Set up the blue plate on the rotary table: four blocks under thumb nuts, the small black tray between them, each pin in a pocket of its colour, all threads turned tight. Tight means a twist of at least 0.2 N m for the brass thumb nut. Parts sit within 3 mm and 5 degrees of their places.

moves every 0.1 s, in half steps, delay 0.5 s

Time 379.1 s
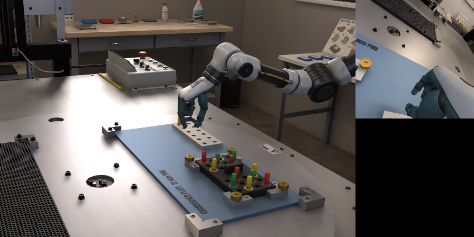C519 R513609564500600500402500480009t515530624i515565625m506543574r490541566l479539560e613579590

R493508554
R499518528
R502528510
R504532500
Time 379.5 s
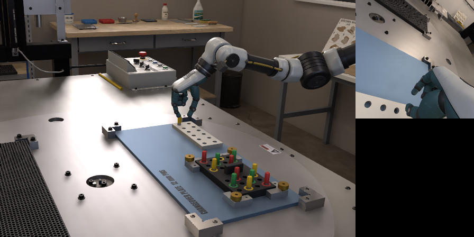C519 R509610587500600500402500480009t515530624i515565625m506543574r490541566l479539560e612572601

R504524498
R506512498
hold
hold
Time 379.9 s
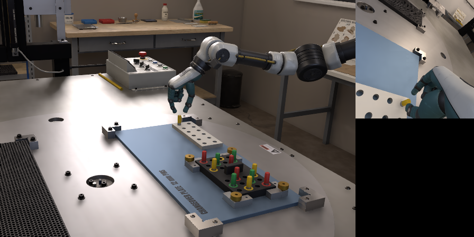C519 R507613597500600500402500480009t515530624i515565625m506543574r490541566l479539560e611570601

hold
R504496500
Rt499504500i500495500
hold
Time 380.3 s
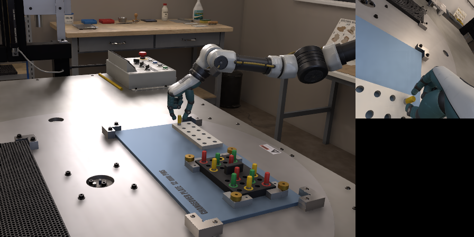C519 R507617597500600500402500480009t515530624i515565625m506543574r490541566l479539560e611571600

Ri501495500
Rt500503500i500495500
Rt500503500i500495500
Rt500499500i500499499
Rt501503499i501495498l500500499
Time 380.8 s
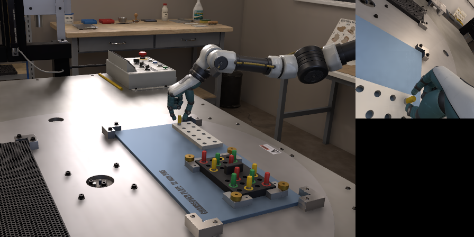C519 R506617597500600500402500480006t515532624i515562626m506543574r490541566l479539560e611571600

Rt501508497i501492497m500500497r500500497l501500498
R506492498t502512497i502490497l501500497
R506476498t501511497m500500497r500500497
R506458494i502490497m500500497r500500497l501500497
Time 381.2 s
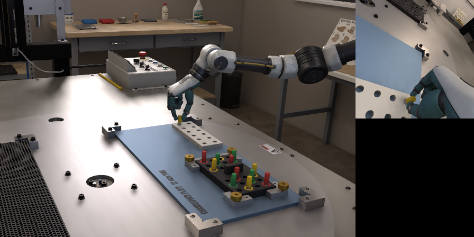C519 R506617597500600500402500480002t515534624i516558626m506543574r490541566l479539560e611571600

R515446473m500500497r500500497
R527446447m500500497r500500497l500500498
R538462418m500500497r500500497l500500498
R545480398
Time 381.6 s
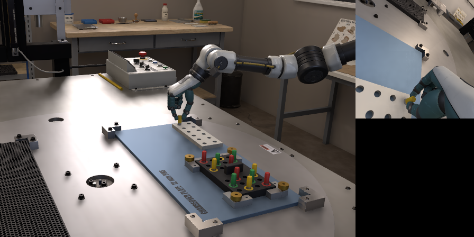C519 R507617597500600500402500480000t515535624i516557625m506543571r490541563l479539557e611571600

R548496386m500500497r499501498l500501498
R545496388
R546496386
R545496388i501490496m500501498r500501499l500501499
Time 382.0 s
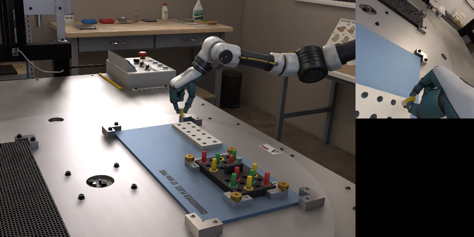C519 R508609592499600500402499480000t515535624i517557626m506544568r490540560l479539555e612571603

R547496388
R547496388
R547496388r500501499l500501499
R545496390
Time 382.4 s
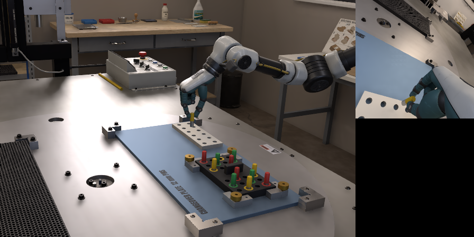C519 R518607569499600500402499480000t515535624i517557626m506544564r490541557l479540552e616581596

R541498402
R534504418
R525512445
R515520471
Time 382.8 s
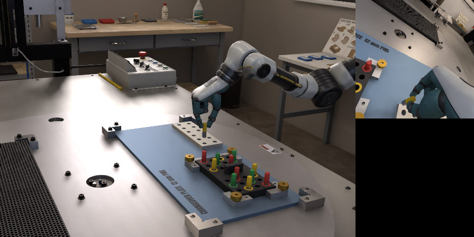C519 R525607550499600500402500481001t515535624i516557625m506545563r490542557l478541552e619587585

R506514490
hold
R502496500
hold
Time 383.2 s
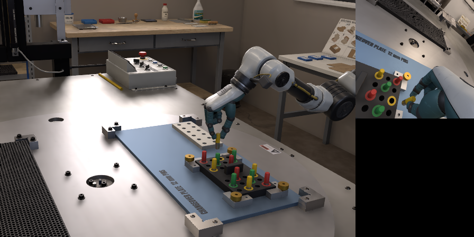C519 R533608529500600500402500480001t515535624i516557625m506545563r490542556l478542551e624592566

hold
hold
R502498498
R500500498
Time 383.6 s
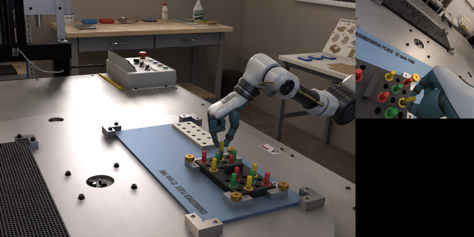C519 R534611527500600500402500480001t515535624i516557625m506545563r490542556l478542551e625593565

R502504498
R502506498
R504510500
R504510500
R504510500
R502508500
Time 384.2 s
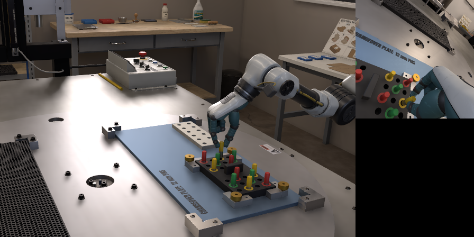C519 R534611527500600500402500480001t515535624i516557625m506545563r490542556l478542551e625593565

R502508500
R504506500
hold
hold
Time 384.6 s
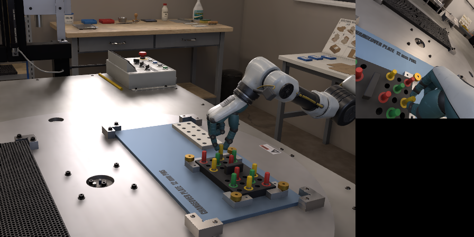C519 R534614527500600500402500480001t515535624i516557625m506545563r490542556l478542551e626593565

hold
Rt502508498i501493498
Rt500503499i500498499
Rt500499500i500501500
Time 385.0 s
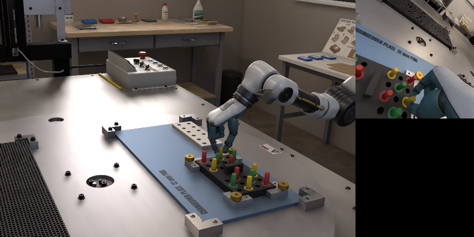C519 R534616527500600500402500480001t515535624i516557625m506545563r490542556l478542551e626594565

Rt500497500i500503500
Rt500495500i500505500
Rt500483500i499518500m500499505r500500503l500499504
Rt500473500i499527500m500499504r500499504l500499503
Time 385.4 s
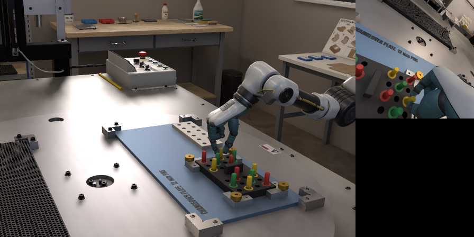C519 R534616527500600500402500480001t515535624i516557625m506545563r490542556l478542551e626594565

Ri499524500m500499508r500498507l501498506
Rm500500506r500499504l501500503
Rm500500506r500500503l500500503
Rr500500502l500500502
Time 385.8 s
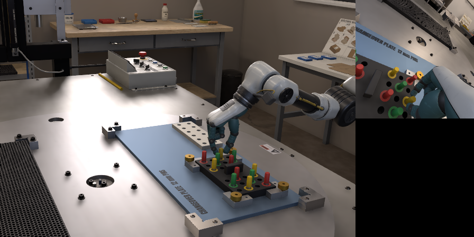C519 R534616527500600500402500480013t515527624i516565626m506544564r490542557l478541552e626594565

Rr500500502
Rr500500502
Rl501500501
R502492498r500499501
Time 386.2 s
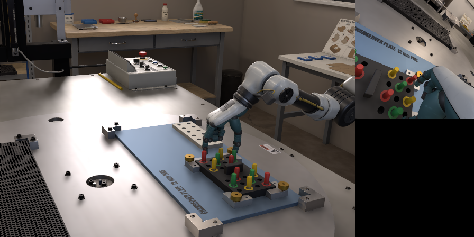C519 R534616527500600500402500480046t515505624i515589626m506543573r490541563l478540557e626594565

R502476500
R502452500
R506424506
R509408516
R516406541
R525420565
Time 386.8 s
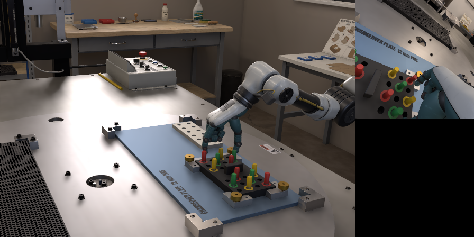C519 R534616527500600500402500480047t515504624i515589626m506543574r490540566l479540559e626594565

R532440586
R534460592
R528474579
R523482559
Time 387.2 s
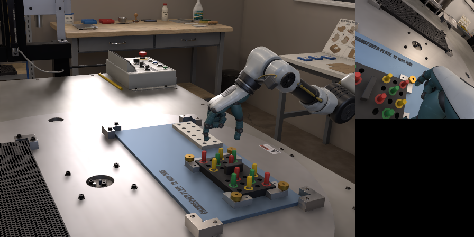C519 R534604528499600500402499480047t515504624i515589626m506543574r490540566l479540559e623591565

R515488529
hold
hold
hold
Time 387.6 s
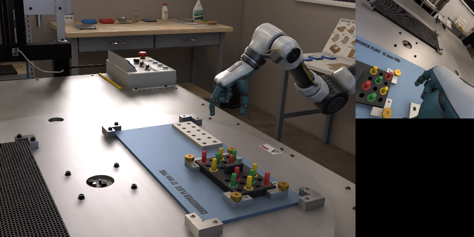C519 R540592545499600500402499480047t515504624i515589626m506543574r490540566l479540559e620588588

R502496500
hold
hold
hold
